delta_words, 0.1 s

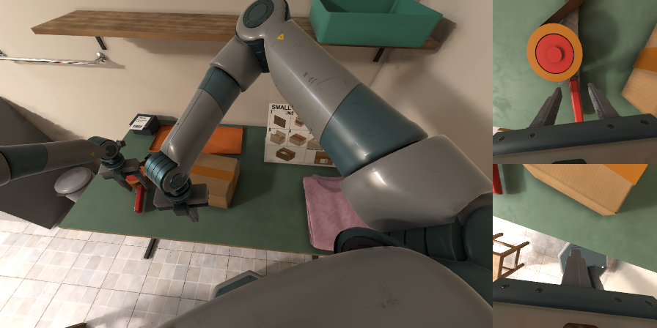R -166 569 222, 0 100 0, 99 0 10, 0. L -486 706 415, 0 100 0, 97 0 23, 60. Base. Head -22 52. Camera 1564, 0 79 61, 100 0 0

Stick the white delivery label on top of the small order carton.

R right 0 L left 1 up 41 tipaway 3 ccw 4 tipright 2 B500500500
